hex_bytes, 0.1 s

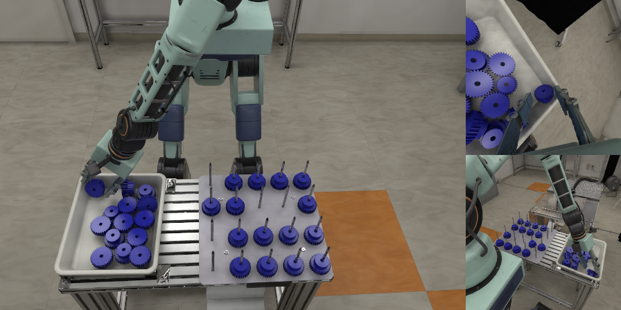R -315 809 574, -50 86 6, -82 -49 29, 55. Base. Camera 871, 3 76 64, 100 -4 0

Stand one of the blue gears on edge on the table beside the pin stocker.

7FE80084D800800800992800800800
